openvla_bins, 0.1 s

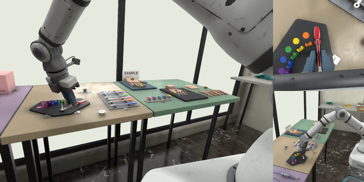R -271 44 590, 8 80 59, 91 18 -37, 15. Camera 1060, 7 -96 -28

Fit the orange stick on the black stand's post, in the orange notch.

138 116 129 127 138 131 34
